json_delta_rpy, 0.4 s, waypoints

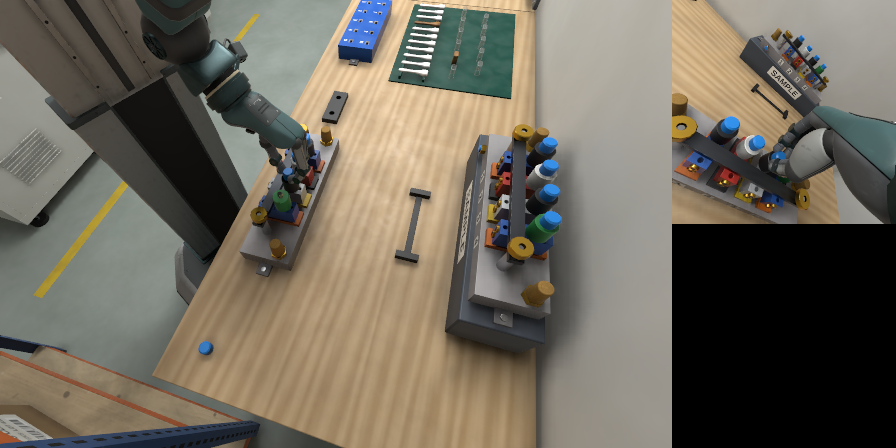R 369 73 111, 5 -7 -100, 96 29 3, 10, tips 15 33 124, 21 57 125, 4 58 125. Base. Camera 679 -115 524, -37 34 -86, 73 68 -5

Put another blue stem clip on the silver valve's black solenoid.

{"arm": {"position": {"x": -0.9, "y": -0.1, "z": -0.6}, "rotation": {"roll": 0.1, "pitch": 0.1, "yaw": 0.1}, "grip": 0.13, "thumb": {"thumb_x": 0.0, "thumb_y": -2.1, "thumb_z": 0.0}, "index": {"index_x": -0.1, "index_y": 2.3, "index_z": 0.0}, "middle": {"middle_x": -0.3, "middle_y": 2.3, "middle_z": -0.2}}, "base": {"forward": -0.2, "left": 0.0, "turn_left": 0.0}}
